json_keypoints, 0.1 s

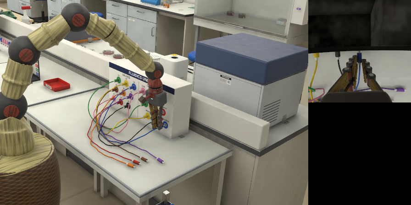R 640 -203 75, 14 -1 -99, 1 -100 1, 12. Base. Camera -499 -1369 889, 63 67 -39, 74 -67 4
{"arm": {"points": [623.9, -201.9, 193.7, 640.3, -186.3, 74.7, 640.7, -218.7, 74.9]}, "base": [0.0, 0.0, 0.000]}

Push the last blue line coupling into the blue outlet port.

{"arm": {"points": [629.5, -202.3, 193.7, 646.0, -192.7, 74.8, 646.3, -213.2, 75.0]}, "base": [0.0, 0.2, 0.000]}
